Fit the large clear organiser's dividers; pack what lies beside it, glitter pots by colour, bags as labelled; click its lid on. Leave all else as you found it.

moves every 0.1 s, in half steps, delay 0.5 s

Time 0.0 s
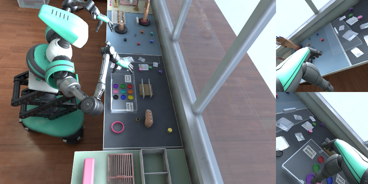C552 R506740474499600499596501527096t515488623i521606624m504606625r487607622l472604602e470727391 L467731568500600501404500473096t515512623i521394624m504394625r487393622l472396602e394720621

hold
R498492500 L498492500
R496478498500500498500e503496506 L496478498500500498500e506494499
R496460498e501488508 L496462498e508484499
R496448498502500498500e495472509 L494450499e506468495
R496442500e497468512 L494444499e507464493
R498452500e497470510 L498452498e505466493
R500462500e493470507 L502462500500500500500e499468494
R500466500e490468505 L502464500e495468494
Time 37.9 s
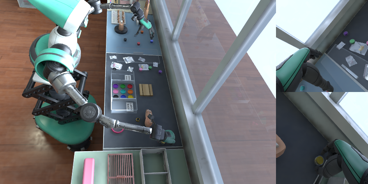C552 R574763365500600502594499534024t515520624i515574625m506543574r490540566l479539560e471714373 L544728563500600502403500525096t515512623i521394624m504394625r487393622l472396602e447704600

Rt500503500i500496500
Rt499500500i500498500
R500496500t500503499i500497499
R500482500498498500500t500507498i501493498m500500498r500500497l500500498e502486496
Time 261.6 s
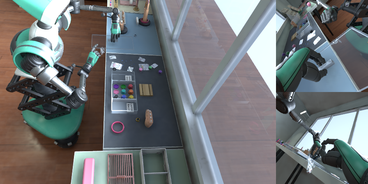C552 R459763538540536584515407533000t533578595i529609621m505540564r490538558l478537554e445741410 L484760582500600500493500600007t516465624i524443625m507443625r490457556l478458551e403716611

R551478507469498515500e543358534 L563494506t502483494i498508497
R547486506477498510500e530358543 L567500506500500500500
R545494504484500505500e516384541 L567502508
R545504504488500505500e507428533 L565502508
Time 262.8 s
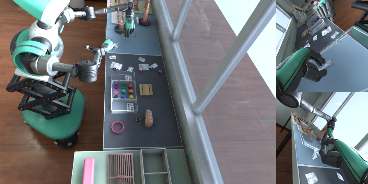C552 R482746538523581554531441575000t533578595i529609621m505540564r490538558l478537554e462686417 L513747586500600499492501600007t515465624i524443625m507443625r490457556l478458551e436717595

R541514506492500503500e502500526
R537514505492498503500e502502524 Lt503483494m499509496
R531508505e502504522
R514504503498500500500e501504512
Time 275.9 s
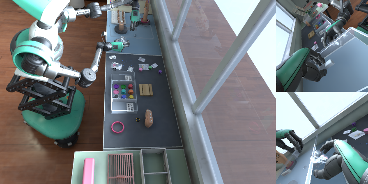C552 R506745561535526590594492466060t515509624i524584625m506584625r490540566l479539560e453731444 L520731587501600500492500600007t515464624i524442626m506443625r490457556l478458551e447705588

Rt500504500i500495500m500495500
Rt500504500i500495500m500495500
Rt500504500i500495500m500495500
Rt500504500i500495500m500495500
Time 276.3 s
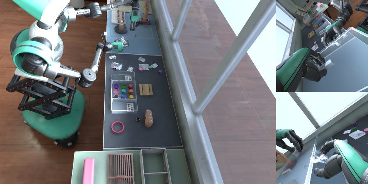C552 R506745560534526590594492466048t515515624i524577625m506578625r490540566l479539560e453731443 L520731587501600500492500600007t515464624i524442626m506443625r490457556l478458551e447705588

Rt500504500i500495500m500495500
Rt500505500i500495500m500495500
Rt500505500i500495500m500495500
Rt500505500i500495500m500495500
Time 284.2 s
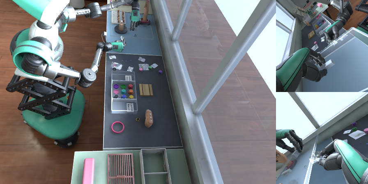C552 R506745560534526590594492466000t515542624i527551626m506546624r490543556l478542551e453731443 L520731587501600500492500600007t516465624i524443626m507443625r490457556l478458551e447705588

R407518489e455556490 L413518490
R405516489e461542494 L411516490
R405518489e472530497 L411516490
R414520488e476526498 L421520489
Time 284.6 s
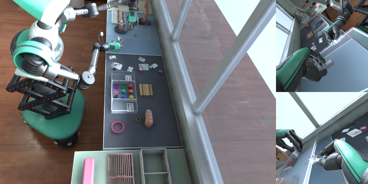C552 R496747559534527590594492466000t515542624i527551626m506546624r490543556l478542551e450738441 L511732586501600500492500600007t516465624i524443626m507443625r490457556l478458551e434712598

R429524491502500500500e476522500 L435522492
R449532493e480518500 L453528494
R468538497 L472538497
R486548497 L488550497
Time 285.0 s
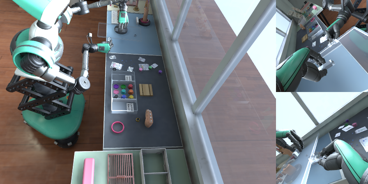C552 R479750557534527590594492466000t515543624i527551626m506546624r490543556l478542551e443746440 L495736584501600500493500600007t516465624i524443626m507443625r490457556l478458551e418713607

R496552498 L498554500
R500554500 L500556500
R500548500e492504503 L500552500t504484494
R498542500 L500544500
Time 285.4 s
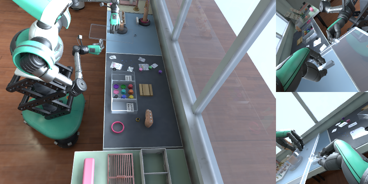C552 R464756556535527590594492466000t515543624i527551626m506546624r490543556l478542551e438751439 L481742582500600500493500600007t516464624i524443626m507442625r490457556l478458551e401701614

R498534500 L500536500
R498526500498500500500 L500526498
R500516500 L500516500
R500508498 L500512500
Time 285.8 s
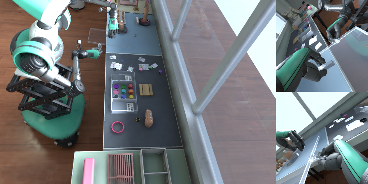C552 R462767555535527590594492466000t515543624i527551626m506546624r490543556l478542551e435754439 L479753582500600500493500600007t515465624i524443626m507442625r490457556l478458551e399699614

L500514500
L500518500
L500522500
hold
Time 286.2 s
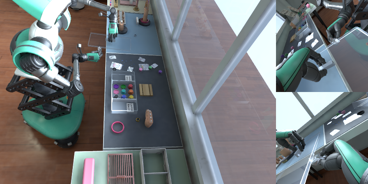C552 R462775556535527590594492466000t515543624i527551626m506546624r490543556l478542551e433754440 L479762582500600499493501600007t515465624i524443626m507443625r490457556l478458551e400702614

L500522502t501483495i498508497m499507497
hold
hold
hold
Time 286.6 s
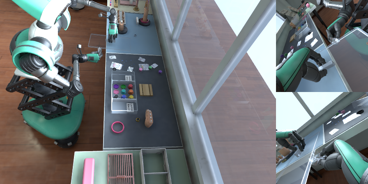C552 R462776555535527590594492466000t515543624i527551626m506546624r490543556l478542551e433755440 L479763581501600499493501600007t515465624i524444625m507443624r490457556l478458551e400703614

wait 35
Rm499494497
hold
hold
hold
hold
hold
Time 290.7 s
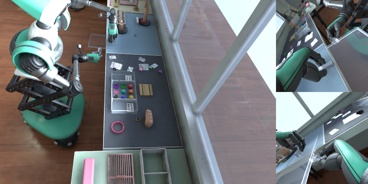C552 R462776555535527590594492466000t515543624i527552626m506546623r490543556l478542551e433755440 L479763581501600500493500600007t515465624i524444625m506443624r490457556l478458551e400703614

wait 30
R500506502
R500510502
R500512502
R502512500
R502514500
R502514500
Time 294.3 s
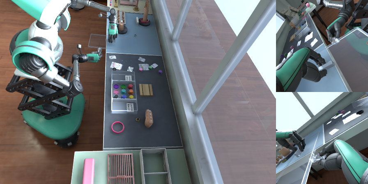C552 R462776555535527590594492466000t515544624i527552626m504545623r490543556l478542551e433755440 L479763581501600500493500600007t515465624i524444625m506443624r490457556l478458551e400703614

R502512500
hold
hold
hold
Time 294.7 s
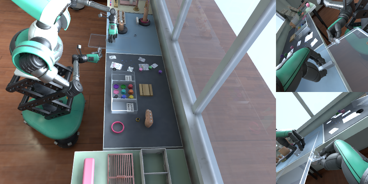C552 R462777555535527590594492466000t515544624i528552626m504545623r490543556l478542551e432755440 L479763581501600500493500600007t515465624i524444625m506443624r490457556l478458551e400703614

hold
hold
hold
hold
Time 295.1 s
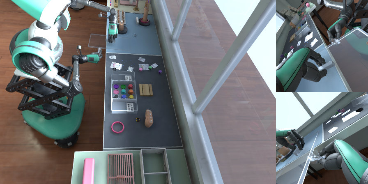C552 R462778555535527590594492466000t515545623i528552626m504545623r490543556l478542551e432755440 L479763581501600500493500600007t515465624i524444625m506443624r490457556l478458551e400703614

hold
R492506499
R482504498t503521490i492484494m501493496
R480500498t503522489i491483493m501492495e500500498
R480496498
R480494500
R480492500
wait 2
R490500501
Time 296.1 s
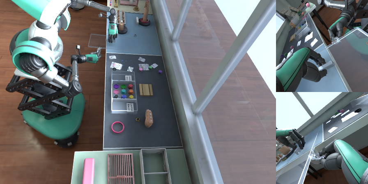C552 R459777555535527590594492466000t516546623i530554627m505544623r490543556l478542551e431755440 L479763581501600500493500600007t515465624i524444625m506443624r490457556l478458551e400703614

hold
hold
hold
hold
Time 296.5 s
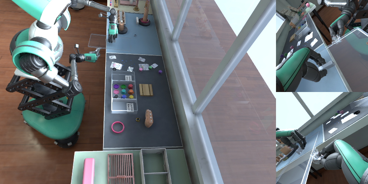C552 R457776555536527589593492465000t516547623i530555627m505544623r490543556l478542551e431756440 L479763581501600500493500600007t515465624i524444625m506443624r490457556l478458551e400703614

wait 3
R498506502
R504512502
R508514503
R514516503
R518514502500498500500
R522512502
R524510502
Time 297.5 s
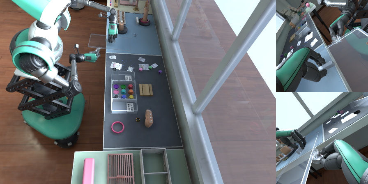C552 R457776555535527589594492465000t516547623i530555627m505543622r490543556l478542551e431756440 L479763581501600500493500600007t515465624i524444625m506443624r490457556l478458551e400703614

R524506502
R518506500e510492501
Re508494499
R498508498
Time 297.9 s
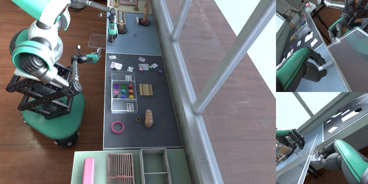C552 R460778555534526590594492466000t516547623i530554626m505543622r490543556l478542551e431755440 L479763581501600500493500600007t515465624i523444625m506443624r490457556l478458551e400703614

R488508497
R484504498
R482500498
R480498498
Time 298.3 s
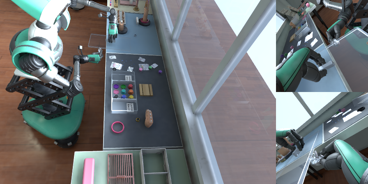C552 R463778556534526590594492467000t516546623i529552626m505543622r490543556l478542551e433754440 L479763581501600500492500600007t515465624i523444625m506443624r490457556l478458551e400703614

R480496500
R482494500
R482492500
R486494499
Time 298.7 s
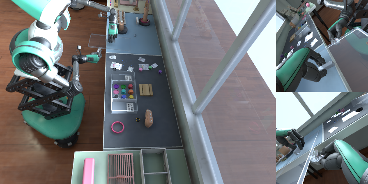C552 R460778555534526590594492466000t516546623i530553626m505543622r490543556l478542551e432755440 L479763581501600500493500600007t515465624i523444625m506443624r490457556l478458551e400703614

R490500501
R496508504
R503514508
R509516507e490508501
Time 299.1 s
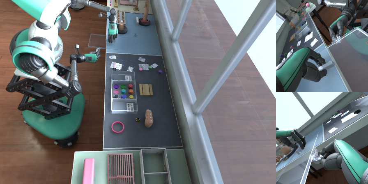C552 R458776555535527590594492466000t516547623i530554627m505543622r490543556l478542551e431756440 L479763581501600500493500600007t515465624i524444625m506443624r490457556l478458551e400703614

R515518505e488510497
R520516504e494504497
R522514504
R524510504
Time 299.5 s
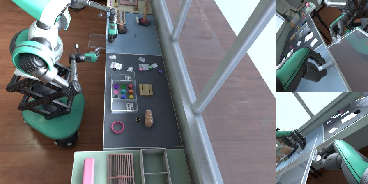C552 R457776555535527590594492466000t516547623i530554627m505543622r490543556l478542551e431756440 L479763581501600500493500600007t515465624i524444625m506443624r490457556l478458551e400703614

R524508502
R518506500
R510506499
R498508500
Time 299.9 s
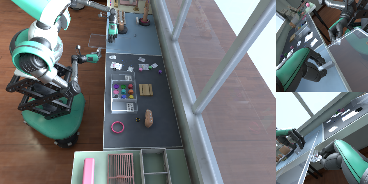C552 R460778556535526590594492466000t516547623i530553626m505543622r490543556l478542551e429757440 L479763581501600500493500600007t515465624i524444625m506443624r490457556l478458551e400703614

R488508499
R482504498
R480502498
R480500498
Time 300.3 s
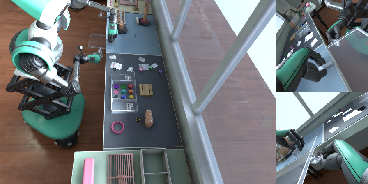C552 R463778556534526590594492467000t515546623i529553626m505543622r490543556l478542551e430756440 L479763581501600500492500600007t515465624i523444625m506443624r490457556l478458551e400703614

R480496498e500502498
R480494500
R482492502
R486494501
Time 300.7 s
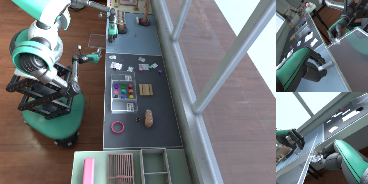C552 R460778556535526590594492466000t516546623i530553626m505543622r490543556l478542551e429757440 L479763581501600500493500600007t515465624i523444625m506443624r490457556l478458551e400703614

R492500503
R499508506
R505516508
R511518507
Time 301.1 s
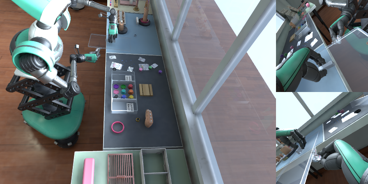C552 R457776555535527590594492466000t516547623i530554627m505543622r490543556l478542551e428758439 L479763581501600500493500600007t515465624i524444625m506443624r490457556l478458551e400703614

R517518506
R520516504
R522514504
R526512504
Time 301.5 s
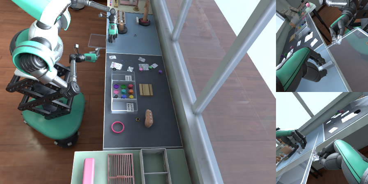C552 R457776556535527590594492466000t516547623i530554627m505543622r490543556l478542551e428758440 L479763581501600500493500600007t515465624i524445625m506443624r490457556l478458551e400703614

R526508504
R518506502e494504499
R508508501e484510498
R496510498
